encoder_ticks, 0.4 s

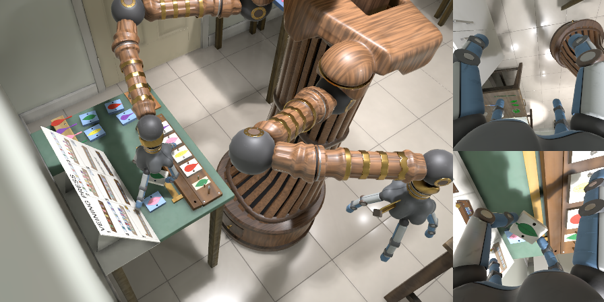R joints 18 97 -108 101 93 -71 -48, 621 44 77, 1 0 -100, -64 77 -1, 65, tips 0 -43 179, 137 0 165, 0 42 179, -137 0 165. L joints 15 107 72 132 -115 -91 -17, 148 627 345, 0 0 -100, 68 -74 0, 195, tips 0 110 179, 110 0 179, 0 -110 179, -110 0 179. Torso joints 279. Camera 831 803 1383, -31 -47 -83, -88 48 6
2248,3149,814,3197,3103,1245,1506,65,0,-43,179,137,0,165,0,42,179,-137,0,165,2213,3269,2863,3552,741,1007,1853,195,0,110,179,110,0,179,0,-110,179,-110,0,179,279

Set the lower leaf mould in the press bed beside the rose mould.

2225,3160,811,3248,3097,1252,2012,50,0,-40,178,141,0,162,0,38,177,-141,0,162,2213,3269,2863,3552,741,1007,1853,195,0,110,179,110,0,179,0,-110,179,-110,0,179,279
